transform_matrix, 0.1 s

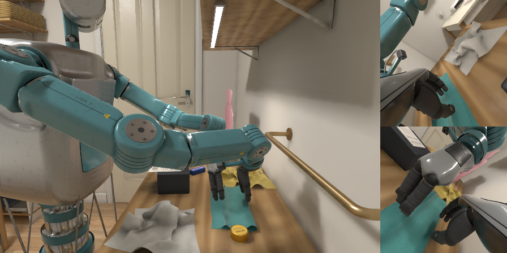R 610 -23 44, 14 4 -99, -1 100 4, 35, tips 15 22 124, 21 71 125, 4 72 125. L 522 -23 43, 14 -3 -99, 0 100 -3, 35, tips 15 -22 124, 21 -72 126, 4 -72 125. Base. Camera 480 -686 378, -6 98 -19, 100 6 0
right matrix: -0.990 -0.006 0.141 0.610 0.000 0.999 0.038 -0.023 -0.141 0.037 -0.989 0.044; gripper: 0.035; thumb: 0.015 0.022 0.124; index: 0.021 0.071 0.125; middle: 0.004 0.072 0.125
left matrix: -0.990 -0.005 0.143 0.522 -0.009 1.000 -0.027 -0.023 -0.143 -0.028 -0.989 0.043; gripper: 0.035; thumb: 0.015 -0.022 0.124; index: 0.021 -0.072 0.126; middle: 0.004 -0.072 0.125
base: 0.000 0.000 0.000

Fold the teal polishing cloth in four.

right matrix: -0.990 -0.005 0.141 0.609 0.001 0.999 0.037 -0.023 -0.141 0.037 -0.989 0.043; thumb: 0.015 0.021 0.124
left matrix: -0.990 -0.006 0.143 0.521 -0.010 1.000 -0.027 -0.023 -0.142 -0.029 -0.989 0.041
